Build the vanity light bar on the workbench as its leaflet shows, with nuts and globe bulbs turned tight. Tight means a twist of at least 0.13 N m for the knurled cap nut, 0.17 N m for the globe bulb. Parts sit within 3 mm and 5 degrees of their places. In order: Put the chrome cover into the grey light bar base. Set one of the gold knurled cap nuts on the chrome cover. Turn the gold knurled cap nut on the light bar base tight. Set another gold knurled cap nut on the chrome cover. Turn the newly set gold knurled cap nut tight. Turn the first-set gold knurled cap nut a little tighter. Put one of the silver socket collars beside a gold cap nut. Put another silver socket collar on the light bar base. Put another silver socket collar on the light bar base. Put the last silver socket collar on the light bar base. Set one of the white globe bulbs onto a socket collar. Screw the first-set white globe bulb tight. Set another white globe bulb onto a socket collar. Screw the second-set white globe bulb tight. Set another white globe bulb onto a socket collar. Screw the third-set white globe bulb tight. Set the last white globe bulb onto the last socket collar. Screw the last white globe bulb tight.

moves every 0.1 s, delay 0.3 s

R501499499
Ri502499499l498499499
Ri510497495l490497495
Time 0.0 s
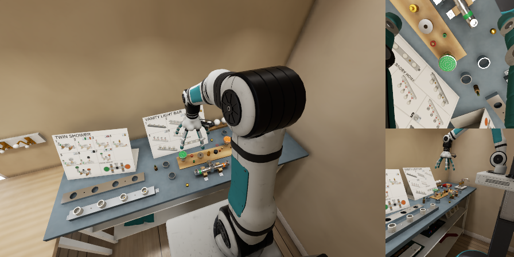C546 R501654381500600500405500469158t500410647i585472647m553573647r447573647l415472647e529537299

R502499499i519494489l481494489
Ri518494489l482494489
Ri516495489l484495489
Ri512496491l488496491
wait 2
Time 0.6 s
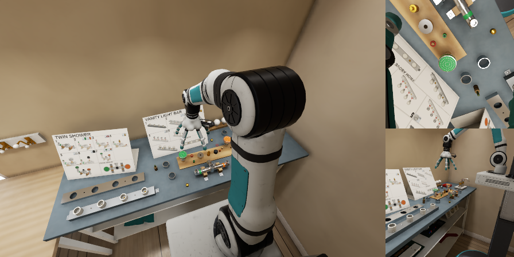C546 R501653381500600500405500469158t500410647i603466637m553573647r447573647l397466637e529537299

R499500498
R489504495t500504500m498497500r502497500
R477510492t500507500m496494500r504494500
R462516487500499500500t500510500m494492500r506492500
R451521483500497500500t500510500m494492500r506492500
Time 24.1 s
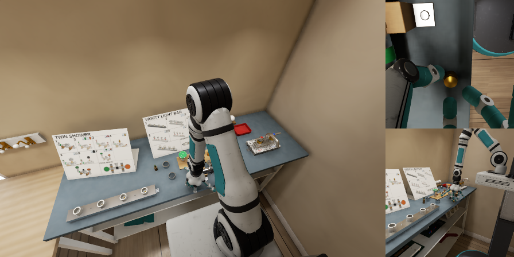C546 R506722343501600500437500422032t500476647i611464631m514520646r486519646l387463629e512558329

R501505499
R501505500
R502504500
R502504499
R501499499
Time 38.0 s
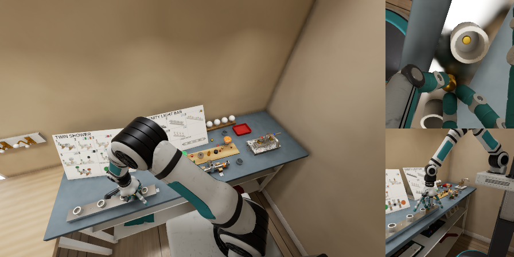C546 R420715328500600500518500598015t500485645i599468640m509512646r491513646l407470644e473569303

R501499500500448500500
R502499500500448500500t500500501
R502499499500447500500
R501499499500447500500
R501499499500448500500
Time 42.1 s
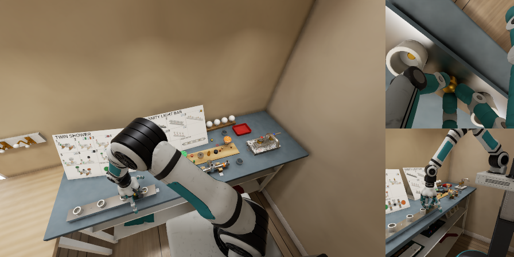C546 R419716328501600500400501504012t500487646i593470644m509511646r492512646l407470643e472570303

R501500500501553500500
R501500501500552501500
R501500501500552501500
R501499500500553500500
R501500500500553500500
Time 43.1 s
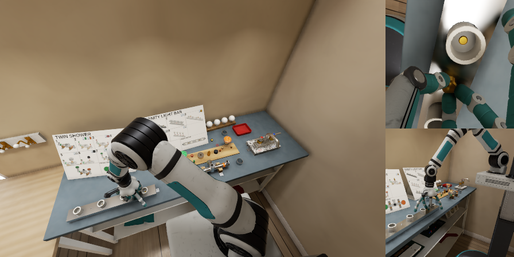C546 R419716328501600499545500589012t500487646i589471645m508511645r491512646l410471645e473570303

R501500500500553500500
R501500499500552500500
R501500499501539500500
R501500499501518500500
hold
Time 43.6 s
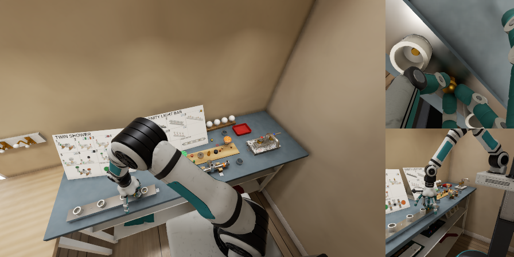C546 R419716328500600499599500511012t500487645i589471645m508511646r491512646l411471645e473570303

Rt500507496m493495496r506492495
Rr505492495
R501499500t500503498m497498498r503496498
R501497500500498501500t500500499m501500500r501500500
R501497499500484501500t500499500r500501500
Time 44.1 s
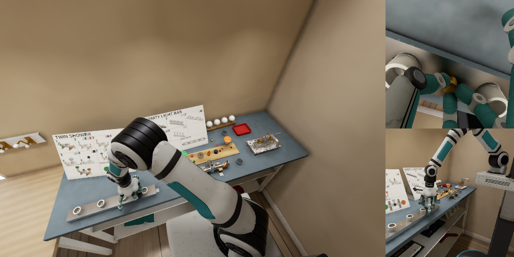C546 R419716328500600500597500475012t500487645i589471645m509512646r491513646l411471645e472570303

R501498499500464500500m500501500
R502499499500452500500r500501499
R502499500500449500500t500499501i502500499m500501500l498499499
R501499500500449500500t500499500
R501499499500448500500t500499500r500499500
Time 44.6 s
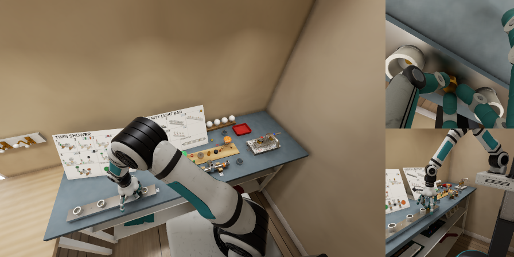C546 R419716328500600500600500502015t500486645i589471645m510513646r491514647l411471645e473569303

R502499499500448500500r500500501
R502499499500448500500r500499500
R501499500500449500500
R501499500499449500500
R501499499499448500500
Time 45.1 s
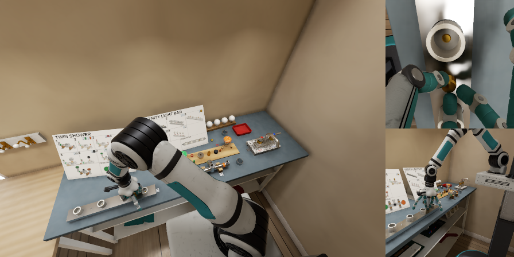C546 R419716328500600500555500584016t500485646i591471644m509513646r490514646l409471644e473569303

R502499499500448500500
R502499499500448500500
R501499500500449500500t500501499
R501499500500449500500
R501499500500448500500
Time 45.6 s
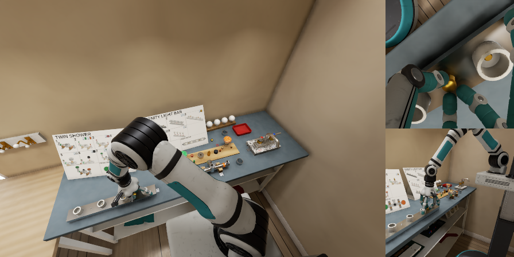C546 R420716328501600500461501592016t500485646i591471644m509513646r490513646l409470644e473570303

R501499499500448500500
R501499499500449501500
R501499499500449500500m501500500
R501499500500448500500
R501499499500448500500
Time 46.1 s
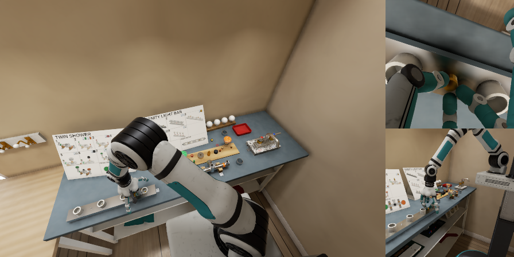C546 R419716328501600500402501519015t500485645i591471644m509513646r490513646l409470644e473570303

R501499499500449500500t500500501
R501499499500448500500
R502499500500448500500r500501500
R501499500500449500500
R501499499500449500500
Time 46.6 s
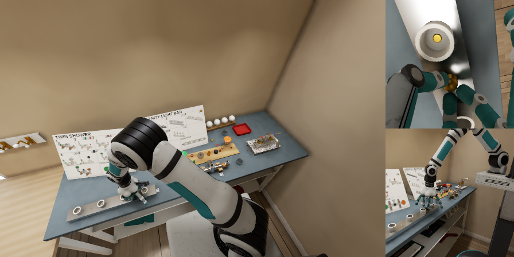C546 R419716328501600500429501430016t500485645i591471644m510513646r490513646l409470644e473570303

R501499499500448500500
R502499499500448501500
R502499500500448501500
R501498500500449500500
R501499499500462500500
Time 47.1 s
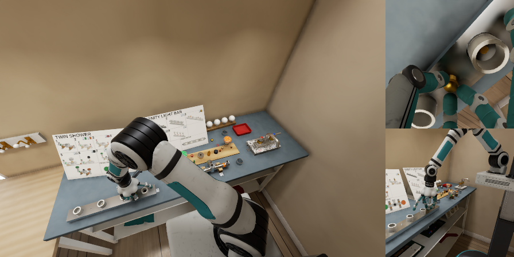C546 R419716328501600500519500402016t500485646i591471644m510513646r491514646l409470644e473570303

R501499499500483500500i503499499l497499499
Rt500499500i506497497l494498497
Ri505498497
Rt500499501i511496493m500501501r499500501l489496493
R502500499t500503501i517494487m498498501r501497501l482494487
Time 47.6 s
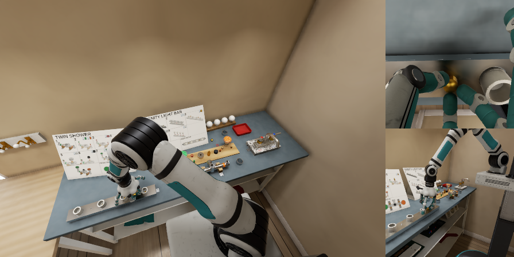C546 R419716328500600500580500440016t500485646i592471644m510513646r490514646l409470644e473569303

R502501499500501500500t500504500i515495489m497497500r502496500
R501501499500515500500t500504500m497496500r503495500
R501500499500536500500t500503498i502500498m498497498r502497498l498500498
R501500500500549500500t500507495i496501503m496494495r504495495l502501502
R501501500500553500500t500509493i494502505m494493494r504493494l506502505
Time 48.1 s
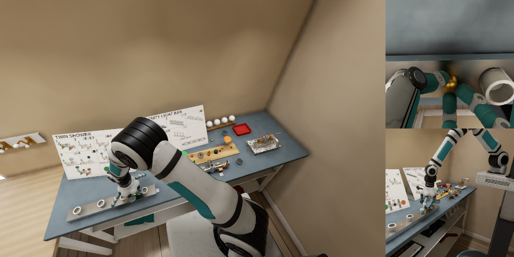C546 R420716328500600500580500440014t500486647i610464632m509513647r491513647l390464632e473570303

R501500500500553500500t500509494i494502505l506502505
R501499499501552500500t500509495i494502505m493494495r503492496l506502505
R501499499501553500500i494502505l506502505
R501499499500553500500i494502504l506502505
R501499500500552500500i494502504l506502504
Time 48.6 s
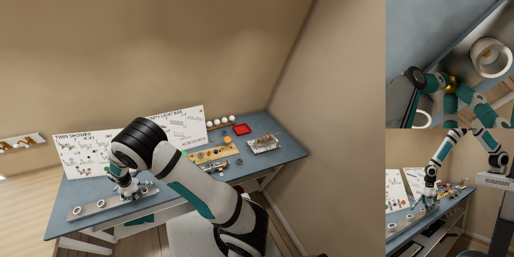C546 R420716328500600500507500400012t500487645i607465634m510511646r492513646l392465634e473570303

R500499500500552500500i494502504
R500499500501553501500i493502504
R501499500501553501500i493502504l504501503
R500499500500553500500i494502503l506502503
R500499500500553500500i495502502l504501502
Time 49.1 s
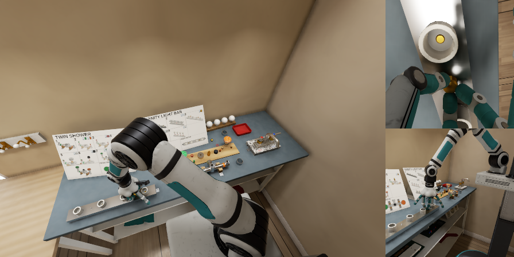C546 R420716328501600500421501439012t500487646i598468640m509511646r492512646l401468640e472570303

R500499500500552500500l500500499
R500499500500552501500l502501501
R501499500500553501500
R501499500500553500500m494495496r503493496l505502502
R501499500500553500500
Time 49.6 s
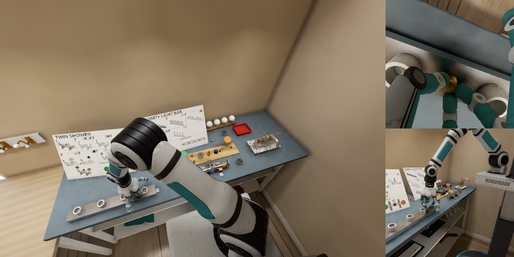C546 R420716328501600500406501534012t500487646i589471645m509511646r492512646l406469643e472570303

R501499500501553500500
R501499500501552500500
R501499500500552500500
R501499500500553501500
R501499500500553500500
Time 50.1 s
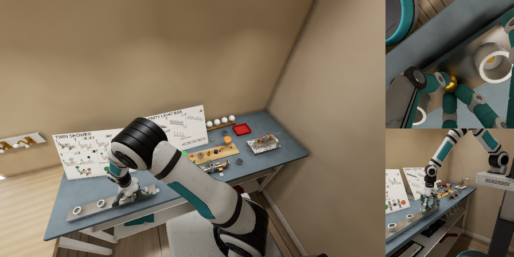C546 R420716328501600500478500598012t500487646i589471645m508511646r492512646l411471645e473570303

R501499500500553500500
R501499500501552500500
R501499500501552500500
R501499499500553500500
R501499499500553500500
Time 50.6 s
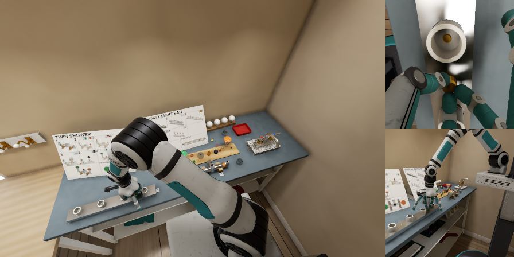C546 R419716328500600499570500571012t500487646i589471645m508511645r491512646l411471645e473570303

R501499500500546500500
R501499499501526500500
hold
hold
R501498500m496495497
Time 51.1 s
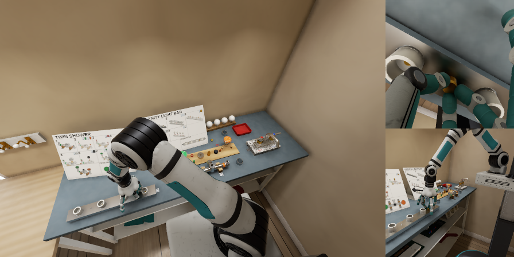C546 R419716328500600499599500484012t500487646i589471645m508512646r491512646l411471645e473570303

R501497499500495501500t500504498m498498499r502496498
R501497499500477501500t500499500m501500500r500501500
R502499499500459500500m501501500
R502500500500450499500t500496501r499502500
R501500500500448500500m501502500r499502500
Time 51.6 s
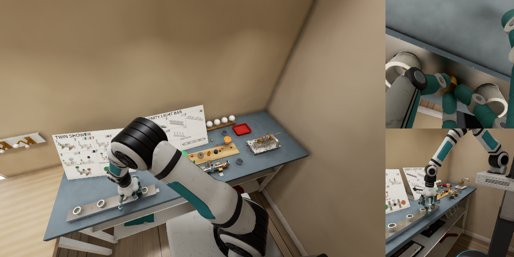C546 R419716328500600500598500480010t500489645i589471645m507512646r491512646l411471645e473569303

R501499499499449500500t500498500i502499499m501501500l498499499
R502499499499449500500
R502499500500448500500i503499499l497499499
R502499500500448500500t500498501i510497495l490497495
R501499499500449500500i510497495r500500501l491497495
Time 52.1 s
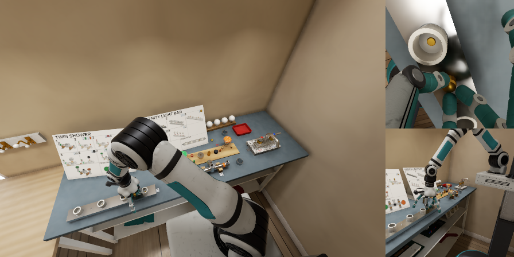C546 R419716328500600500577500563015t500486645i589471645m509513645r490513646l410471644e473570303

R501499499500449500500i507498496
R501499499500448500500i503499498l496499497
R501499500500448500500i507498495m501501501l493497495
R501499500499449500500i509497493l491497493
R501499499499449500500i509497493r500501500l491497493
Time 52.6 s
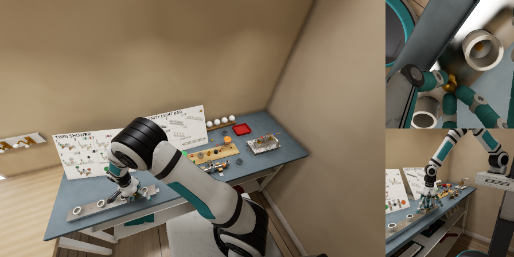C546 R420716328501600500491500600017t500484646i600468640m509513646r490514647l401468639e473570303

R501499499500448500500t500499500i506498495
R501498499500448501500
R501498499500449501500
R501499499500449500500m502501501
R501500499500448500500l499500499
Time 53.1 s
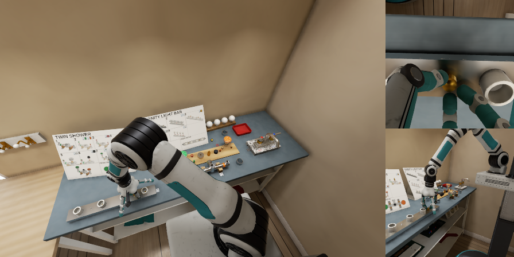C546 R419716328501600500412501548018t500483646i610464632m509514646r490514647l390464632e473570303

R502499500500448500500i501499499
R502499500500449500500l499499499
R501499499500449500500i501500499l499499499
R501499499500448500500
R501499499500448500500i501500499
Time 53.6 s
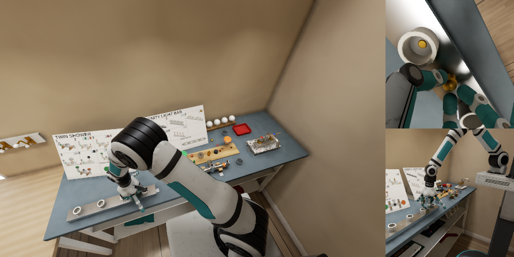C546 R420716328500600500411500454019t500482646i611464630m510514647r490514647l389464630e473570303

R501499499500449500500
R501499499500449501500
R502499500500448501500
R502499500500448500500
R501499500500449500500
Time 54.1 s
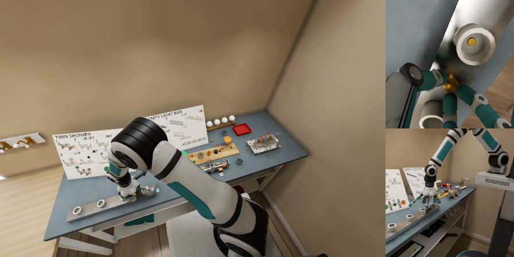C546 R419716328501600500488500401019t500482646i613464629m510514647r490514646l388463629e473570303

R501499499500452500500
R501498499500470501500
hold
R502499500500499500500
hold
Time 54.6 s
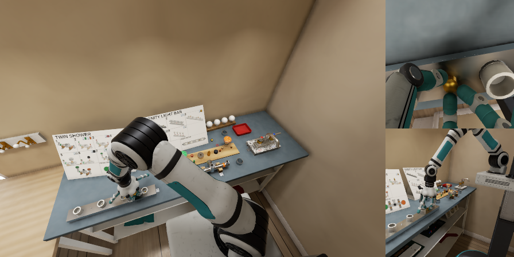C546 R419716328500600500575499433019t500482646i613463629m510514647r490514646l388463629e473570303

Rt500501500m499498500r500498500
R501500499t500504500m497496500r502496500
R501501499500505500500m497496500r503496500
R501501499500523500500t500504501m499498500r501500500
R501500500501543500500t500501499m498497498r502498498
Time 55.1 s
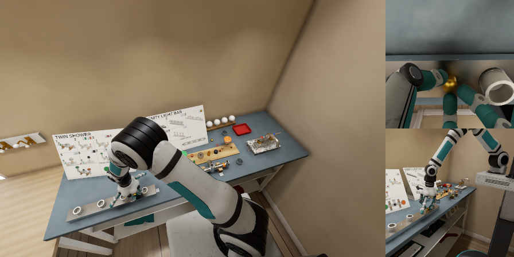C546 R420716328500600500580500440018t500483646i613463629m510514647r490514647l388463629e473570303

R501500500501552500500t500505496i496501503m495495496r503494496l503501503
R501500499500553500500t500509494i494502505m492493494r505490494l506502505
R500500500500553501500i494502505l506502505
R500499500500553501500i494502505l506502505
R500499500500553500500i494502505l506502505
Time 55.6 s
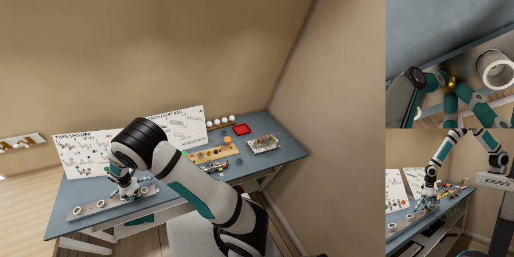C546 R420716328501600500539500408013t500486646i612464630m509511647r492513646l388463630e473570303

R500500500500553500500i494502504l506502505
R500499500501553500500i494502504m492494495l506502504
R501499500501553500500i494502504r503492496l506502504
R501500500500553500500i493502504
R501499501500553500500i493502504l505502503
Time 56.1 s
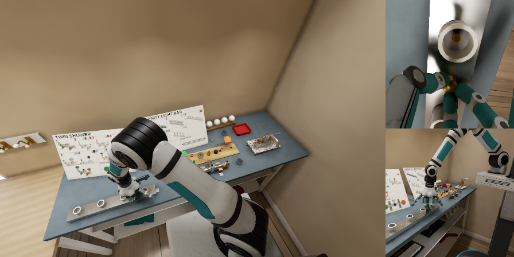C546 R420717328500600500443500418012t500486646i603467638m509510646r492512646l397466638e472570303

R501499501500553500500i493502504
R501499500500553500500
R501499501500553500500i496501502l503501501
R501500501500552500500
R501499500500553500500t500509495m492495495l503501501
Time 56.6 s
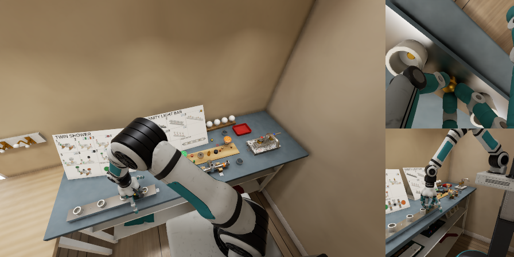C546 R420716328501600500400501503012t500486646i593470643m509510646r492512646l405469643e473570303

R501499500501553500500l503501501
R502500500501553500500
R502499500500553501500
R502499500500552501500
R502500500500552500500
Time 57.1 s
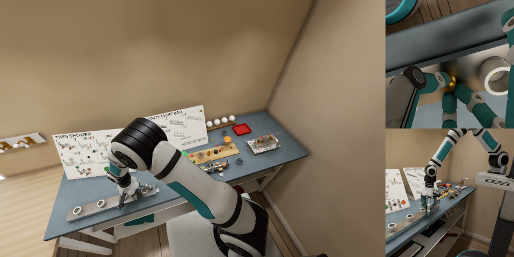C546 R419716328501600500448501585011t500486646i589471645m508511646r491511646l409471644e472570303

R502500500500553500500
R502499499500553500500
R502499499500552500500m495495497r505492496
R501500499500552500500
R501500499500553500500
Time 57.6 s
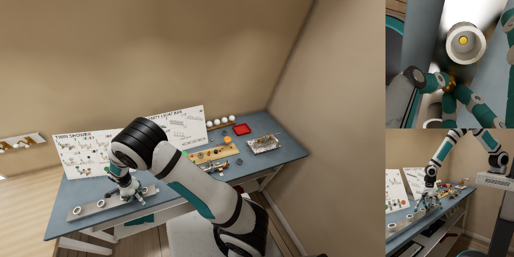C546 R419716328500600500544500590011t500486646i589471645m507511646r491511646l411471645e473570303

R501499499500553500500
R501500499500552500500
R501500499500539500500m495494496r506492494
R501500499500518500500
hold
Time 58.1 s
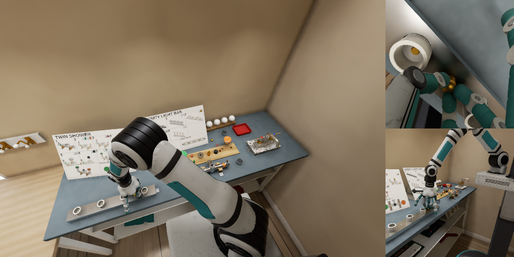C546 R419716328500600500599500512011t500487645i589471645m507511646r491511647l411471645e473570303

Rt500505497i501500500m496497497r503494496l499500500
Rt500504498i503499498m496498498r502495497l497499499
R500499499t500502499i501500499m498499499r501497499l499500500
R501497499500498500500t500501500i499500500m500499500r501500500l501500500
R501497499500484500500t500499500m501500500r501500500
R501498499500465500500r500500499
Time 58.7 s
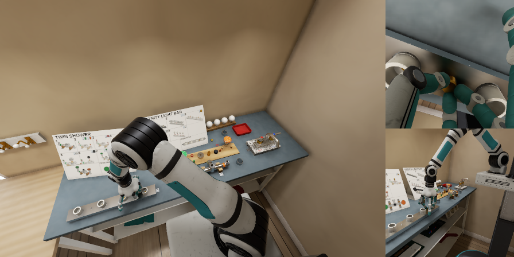C546 R420716328500600499597500477012t500487645i591470644m507511646r491512646l409470644e473570303

R501499499500453501500t500499500m501501500r499501500
R501499500500449501500t500499500i501500500r499501500l499500500
R501499500500448500500
R501499499500449500500i504499498m501501500l496499498
R501499499500449500500t500499501i512496493l488496493
